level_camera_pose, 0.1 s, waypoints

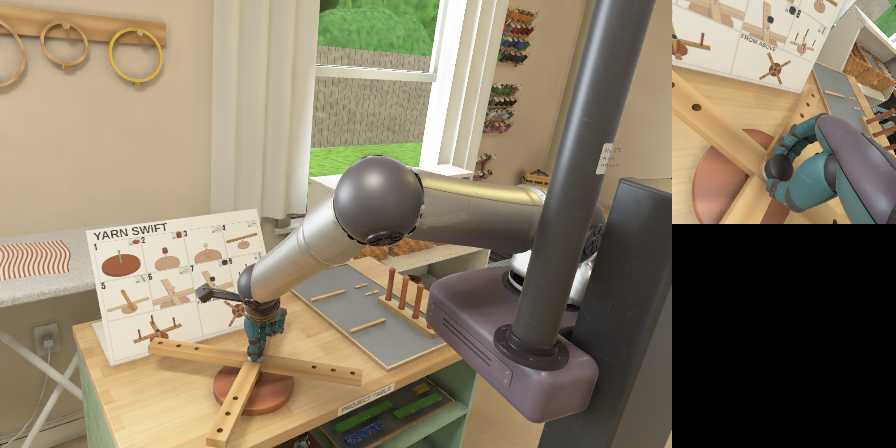R -109 600 839, 0 100 -1, -1 1 100, 24, tips 17 26 124, 24 66 125, 6 64 125, -10 42 56, -22 42 51. Camera 1479, 3 35 94, 100 -9 0
R473650460500600499499501600024t500500500i500500500m500500500r500500500l500500500

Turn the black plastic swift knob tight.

R473650460500600500573500568010t500528490i498487496m500489495l501499501
